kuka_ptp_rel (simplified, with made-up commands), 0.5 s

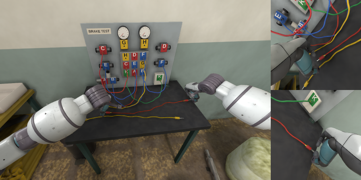R joints 78 59 -47 100 38 -63 24, 819 -429 30, 9 -27 -96, 99 15 5, 10, tips 24 36 134, 26 79 135, 9 54 93. L joints 80 41 -55 117 22 -96 47, 725 177 27, 0 28 -96, -100 3 1, 10, tips 24 -37 133, 26 -80 136, 9 -54 93. Torso joints 315. Base. Head -3 38. Camera 255 -3 557, 79 -3 -62, -4 -100 0

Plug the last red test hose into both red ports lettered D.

R: PTP_REL {A1 -1.16, A2 -1.66, A3 -0.40, A4 1.29, A5 -3.49, A6 -0.91, A7 3.09}
R: GRIP(9.8)
L: PTP_REL {A1 0.86, A2 -2.01, A3 -1.70, A4 -3.76, A5 1.15, A6 1.68, A7 -1.99}
